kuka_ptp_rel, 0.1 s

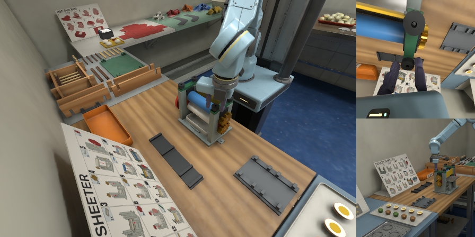R joints -25 26 2 107 -17 56 -10, 484 213 197, -1 -1 -100, -40 91 -1, 34. Torso joints 540. Base. Camera 815 449 539, -41 -58 -70, -78 62 -6

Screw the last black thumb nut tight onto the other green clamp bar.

PTP_REL {A1 2.39, A2 -0.33, A3 2.91, A4 0.77, A5 -1.39, A6 -0.62, A7 -10.27}
